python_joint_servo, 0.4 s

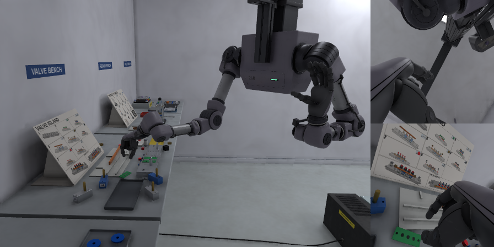R joints 25 -4 67 -47 -76 77, 595 -345 103, 11 -12 -99, 34 -93 15, 10, tips 15 29 124, 22 64 126, 5 43 74, -11 40 66, -27 37 59. L joints -40 11 137 7 69 5, 244 277 483, 76 -17 62, 61 -13 -78, 96, tips 15 12 123, 26 -105 124, 5 -106 125, -16 -106 122, -40 -102 103. Torso joints 578. Base. Camera 1084 740 545, -59 -77 -24, -80 60 1
right.servo_j([0.443, -0.076, 1.168, -0.818, -1.323, 1.352])
right.gripper.move(0.010)
right.move_thumb(0.015, 0.029, 0.124)
right.move_index(0.022, 0.064, 0.126)
right.move_middle(0.005, 0.043, 0.074)
right.move_ring(-0.011, 0.040, 0.066)
right.move_little(-0.027, 0.037, 0.059)
left.servo_j([-0.699, 0.198, 2.398, 0.128, 1.201, 0.080])
left.gripper.move(0.096)
left.move_thumb(0.015, 0.012, 0.123)
left.move_index(0.026, -0.105, 0.124)
left.move_middle(0.005, -0.106, 0.125)
left.move_ring(-0.016, -0.106, 0.122)
left.move_little(-0.040, -0.102, 0.103)
torso.move(0.578)
base.move(0.000, 0.000, 0.000)

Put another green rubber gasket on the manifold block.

right.servo_j([0.444, -0.058, 1.066, -0.809, -1.237, 1.419])
right.move_index(0.022, 0.064, 0.125)
right.move_middle(0.005, 0.044, 0.074)
right.move_ring(-0.012, 0.040, 0.065)
left.servo_j([-0.699, 0.197, 2.398, 0.128, 1.200, 0.081])
